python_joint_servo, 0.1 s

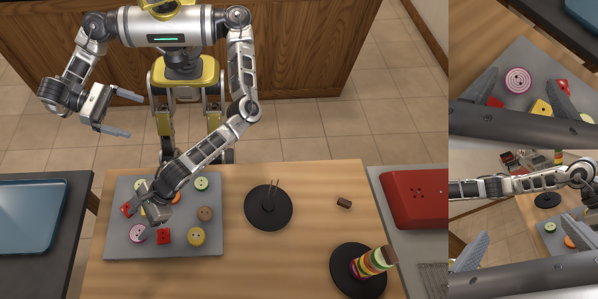R joints 38 36 -14 123 -81 75 -20, 386 -65 1116, 12 93 -34, 99 -14 -4, 110. L joints 69 7 -59 56 -108 58 -22, 632 -57 945, 35 -60 -72, -86 -51 0, 74. Torso joints 402. Camera 881 213 1732, -53 -3 -85, -2 100 -3
right.servo_j([0.665, 0.622, -0.249, 2.145, -1.409, 1.318, -0.352])
right.gripper.move(0.110)
left.servo_j([1.203, 0.121, -1.034, 0.986, -1.888, 1.018, -0.380])
left.gripper.move(0.074)
torso.move(0.402)

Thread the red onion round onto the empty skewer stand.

left.servo_j([1.200, 0.117, -1.035, 0.979, -1.888, 1.013, -0.383])
